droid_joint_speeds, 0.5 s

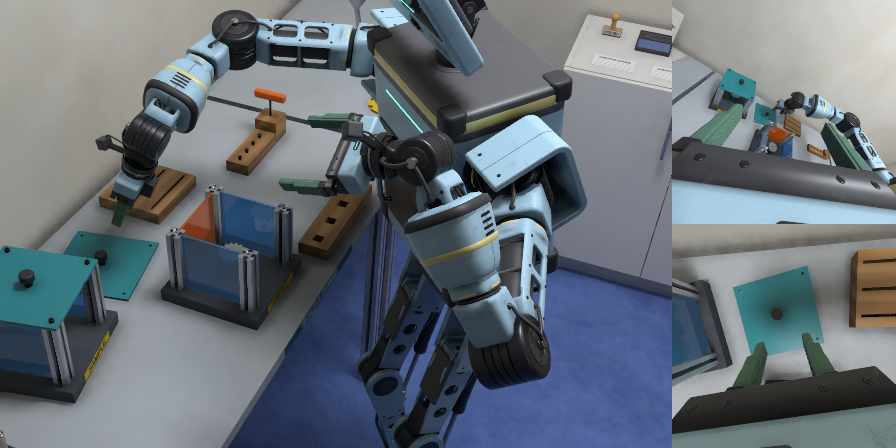R joints 102 30 -109 76 77 -72 84, 603 -252 149, 29 -20 -94, -56 -83 0, 50. L joints 72 59 -14 131 93 -69 -137, 377 196 530, 61 -73 -29, -63 -68 39, 110. Torso joints 515. Base. Camera 792 1301 1325, -31 -72 -62, -93 37 3

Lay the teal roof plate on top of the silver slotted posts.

[-0.28, -0.22, 0.01, -0.57, -0.02, 0.25, -0.30, 0.55, 0.00, 0.00, 0.00, 0.00, 0.00, 0.00, 0.00, 0.00, -0.001, 0.000, 0.000, 0.000]
